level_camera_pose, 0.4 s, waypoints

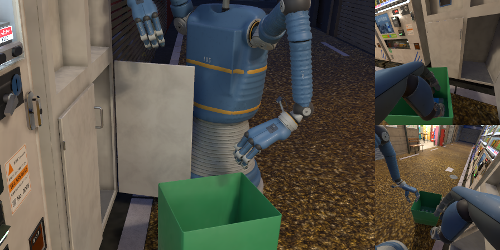R -120 292 1793, 31 93 20, 15 16 -98, 41, tips 26 41 198, 37 108 200, 7 108 200, -22 108 194. L 277 740 1553, -30 90 32, 80 6 59, 49, tips 27 -37 198, 37 -112 199, 7 -112 199, -22 -114 194. Camera 1355, 1 36 93, 100 -3 0
R470573698531593520515516402041t500500500i500500500m500500500r500500500 L569685638470590532580506559049t500500500i500500500m500500500r500500500

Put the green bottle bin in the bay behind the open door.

L583691594510599508594488533049
